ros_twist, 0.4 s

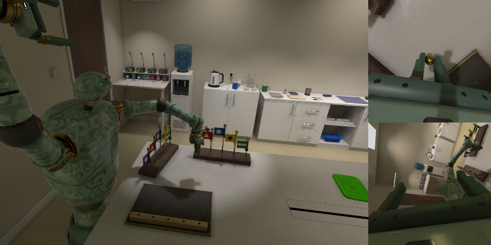R 207 -246 894, 25 95 -21, 46 -31 -84, 110. L 542 366 167, 8 4 -100, 54 -84 1, 20. Base. Camera 682 -847 901, -17 90 -40, 98 20 3

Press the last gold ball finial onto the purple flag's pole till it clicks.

right_twist: {linear: {x: 0.000, y: 0.000, z: 0.000}, angular: {x: 0.00, y: 0.00, z: 0.00}}
right_gripper: {position: 0.110}
left_twist: {linear: {x: -0.053, y: 0.213, z: 0.094}, angular: {x: 0.00, y: 0.00, z: -0.51}}
left_gripper: {position: 0.000}
cmd_vel: {linear: {x: 0.000, y: 0.000}, angular: {z: 0.000}}
